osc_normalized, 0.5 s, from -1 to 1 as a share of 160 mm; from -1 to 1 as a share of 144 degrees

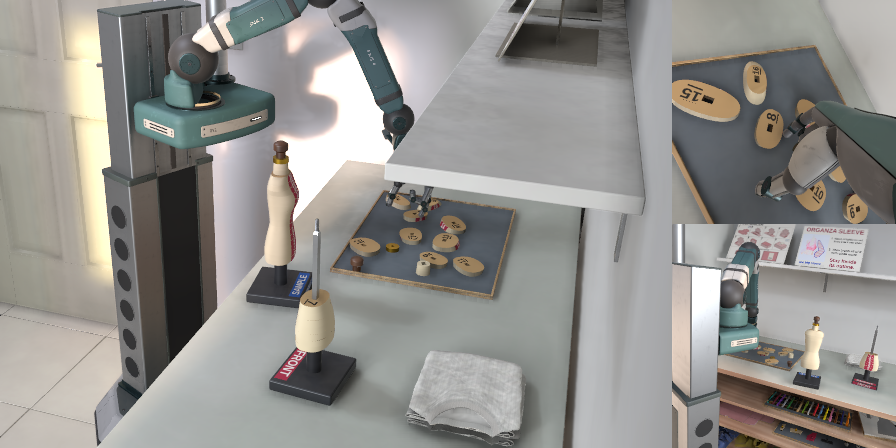R 439 354 48, -21 -27 -94, 65 68 -34, 50, tips 15 3 125, 15 91 125, 6 44 74. Base. Camera 1542 -1178 861, -60 68 -42, 74 67 3

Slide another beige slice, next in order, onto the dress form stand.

[-0.003, 0.172, -0.006, 0.036, -0.119, 0.145, -0.06, 0.000, 0.000, 0.000, 0.000, 0.000, 0.000, 0.000, 0.000, 0.000, 0.000, 0.000, 0.000]
